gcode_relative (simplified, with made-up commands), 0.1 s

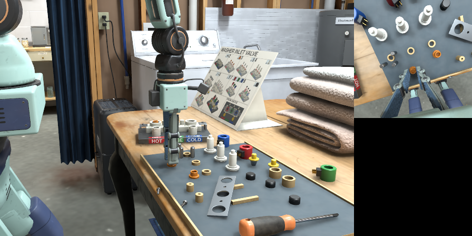R 393 44 801, 0 0 -100, -2 -100 0, 23. Camera 160 -765 1112, 28 93 -25, 96 -29 0

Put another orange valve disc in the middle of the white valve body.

G91 G1 X0.0 Y0.0 Z0.0 A0.0 B0.0 C0.0 S13.4
